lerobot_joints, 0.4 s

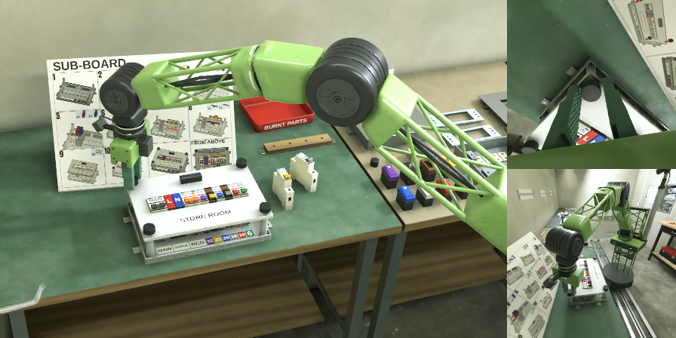R joints -11 55 59 0 67 -7, 1071 203 78, 0 0 -100, 31 -95 0, 30. Torso joints 566. Base. Camera 176 1213 1165, 40 -68 -61, -84 -54 5
{"j1.pos": -11.4, "j2.pos": 54.6, "j3.pos": 58.5, "j4.pos": -0.1, "j5.pos": 66.8, "j6.pos": -6.8, "grip.pos": 29, "t1.pos": 566.2, "forward.pos": 0.0, "left.pos": 0.0, "turn_left.pos": 0.0}

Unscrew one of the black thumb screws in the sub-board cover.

{"j1.pos": -11.4, "j2.pos": 54.6, "j3.pos": 58.5, "j4.pos": -0.1, "j5.pos": 66.9, "j6.pos": 30.4, "grip.pos": 29, "t1.pos": 566.2, "forward.pos": 0.0, "left.pos": 0.0, "turn_left.pos": 0.0}
